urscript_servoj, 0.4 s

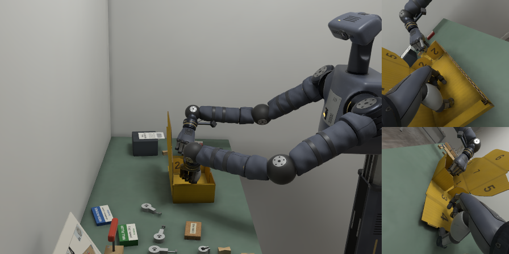R joints 45 25 -20 49 80 -82 -94, 630 -246 862, 19 19 -96, 7 98 20, 34, tips 15 11 109, 16 77 108, 6 43 75, -10 40 66, -22 40 60. L joints 59 15 -62 56 87 -67 -65, 605 28 868, 5 0 -100, 2 100 0, 26, tips 15 -19 125, 15 -75 125, 7 -44 74, -10 -40 66, -22 -39 59. Torso joints 741. Base. Camera 676 1527 1678, -3 -94 -35, -100 2 4
servoj([0.7854, 0.4420, -0.3436, 0.8633, 1.4025, -1.4240, -1.6452]) # right
rq_move(165) # right
set_thumb([0.015, 0.011, 0.109]) # right
set_index([0.016, 0.077, 0.108]) # right
set_middle([0.006, 0.043, 0.075]) # right
set_ring([-0.010, 0.040, 0.066]) # right
set_little([-0.022, 0.040, 0.060]) # right
servoj([1.0344, 0.2661, -1.0877, 0.9784, 1.5260, -1.1668, -1.1354]) # left
rq_move(186) # left
set_thumb([0.015, -0.019, 0.125]) # left
set_index([0.015, -0.075, 0.125]) # left
set_middle([0.007, -0.044, 0.074]) # left
set_ring([-0.010, -0.040, 0.066]) # left
set_little([-0.022, -0.039, 0.059]) # left
set_torso([0.741])
set_base([0.000, 0.000, 0.0000])

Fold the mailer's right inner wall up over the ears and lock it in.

servoj([0.7979, 0.4286, -0.3672, 0.9228, 1.3740, -1.4269, -1.5646]) # right
rq_move(208) # right
set_thumb([0.016, 0.013, 0.110]) # right
set_index([0.017, 0.069, 0.108]) # right
set_middle([0.006, 0.044, 0.074]) # right
set_little([-0.021, 0.040, 0.060]) # right
servoj([1.0088, 0.2398, -1.0761, 0.8910, 1.5518, -1.1547, -1.2230]) # left
rq_move(226) # left
set_thumb([0.013, -0.029, 0.124]) # left
set_index([0.016, -0.073, 0.126]) # left
set_little([-0.021, -0.039, 0.059]) # left
set_torso([0.739])
set_base([0.000, 0.000, -0.0003])
